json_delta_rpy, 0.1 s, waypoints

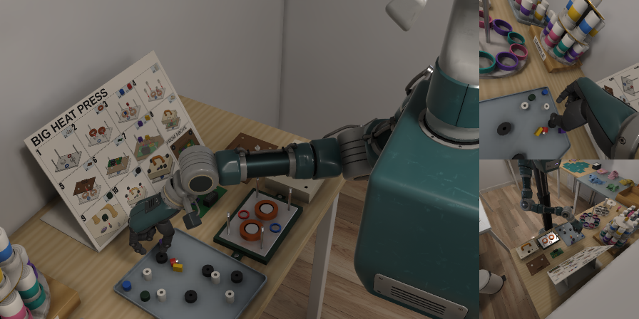R 550 -50 99, 1 0 -100, 82 57 0, 14, tips 15 27 124, 15 67 125, 6 44 75, -10 40 66, -22 39 60. Base. Camera 27 541 1024, 35 -66 -66, -88 -47 -1

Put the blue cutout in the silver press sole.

{"arm": {"position": {"x": 26.0, "y": 36.4, "z": -10.0}, "rotation": {"roll": 0.3, "pitch": -0.4, "yaw": 6.0}, "thumb": {"thumb_x": 0.1, "thumb_y": -0.3, "thumb_z": 0.0}, "index": {"index_x": -0.3, "index_y": 0.4, "index_z": 0.0}, "middle": {"middle_x": 0.0, "middle_y": 0.2, "middle_z": -0.9}, "ring": {"ring_x": 0.0, "ring_y": 0.0, "ring_z": 0.5}, "little": {"little_x": 0.0, "little_y": 0.5, "little_z": -0.4}}, "base": {"forward": 0.4, "left": -0.6, "turn_left": 0.0}}
